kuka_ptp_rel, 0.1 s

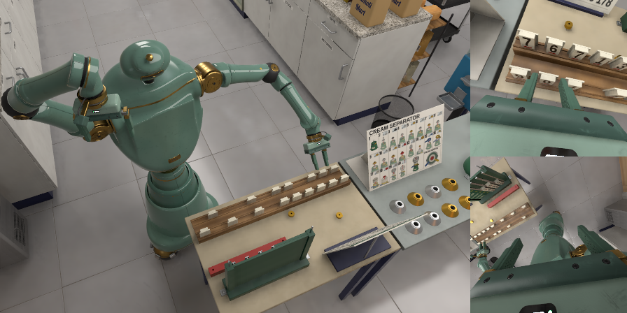R joints 170 33 -117 82 -100 153 -173, 338 -221 633, 5 -1 -100, -43 -90 -2, 110. L joints 12 76 -31 77 120 -25 -36, 490 573 64, 70 -12 -70, -17 -99 0, 43. Torso joints 350. Base. Camera 1067 -273 1364, -51 33 -79, 54 84 0

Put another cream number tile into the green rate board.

L: PTP_REL {A1 0.07, A2 -0.74, A3 0.14, A4 -0.69, A5 0.00, A6 -0.20, A7 -0.59}
